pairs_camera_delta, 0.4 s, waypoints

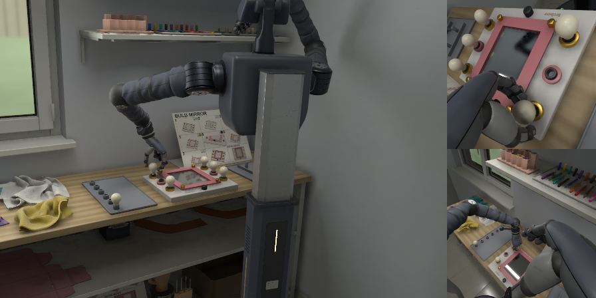R 99 -468 1756, -30 94 -16, -85 -19 49, 96, tips 15 -12 123, 21 106 124, 4 106 125, -13 107 122, -28 104 102. L -318 79 2018, -28 92 26, -96 -26 -11, 42, tips 15 -18 125, 23 -75 125, 6 -75 126, -10 -40 61, -22 -39 55. Base. Camera 1503, 5 -96 -28

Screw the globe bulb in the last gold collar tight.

R: position x=+0 y=+0 z=+0 rotation rx=+0.0 ry=+0.3 rz=+0.1 thumb thumb_x=+0 thumb_y=+0 thumb_z=+0 | L: position x=+1 y=-1 z=-1 rotation rx=+2.5 ry=-44.6 rz=-12.8 grip=+1 thumb thumb_x=+0 thumb_y=+0 thumb_z=+0 index index_x=+0 index_y=+0 index_z=+0 middle middle_x=+1 middle_y=-1 middle_z=+0 ring ring_x=+0 ring_y=+0 ring_z=+5 little little_x=+0 little_y=+0 little_z=+3 | base forward=+0 left=+0 turn_left=+0.0
